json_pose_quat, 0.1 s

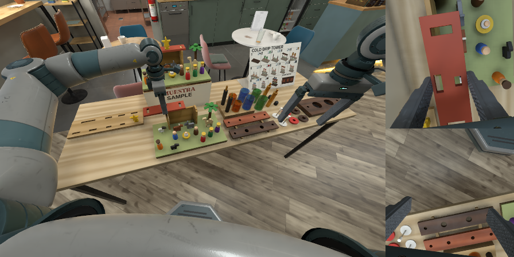R 480 -352 280, 0 0 -100, 0 100 0, 128. L 589 204 181, 0 0 -100, -93 -36 0, 57. Base. Camera 129 7 636, 60 7 -80, 11 -99 0
{"right": {"position": [0.480, -0.352, 0.280], "rotation": [0.001, 0.000, -1.000, 0.000], "gripper": 0.128}, "left": {"position": [0.589, 0.204, 0.181], "rotation": [0.000, -0.826, 0.564, 0.002], "gripper": 0.057}, "base": [0.000, 0.000, 0.000]}

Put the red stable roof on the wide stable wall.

{"right": {"position": [0.479, -0.353, 0.280], "rotation": [0.000, 0.000, -1.000, 0.000]}, "left": {"position": [0.614, 0.142, 0.183], "rotation": [0.000, -0.825, 0.565, -0.001], "gripper": 0.047}}
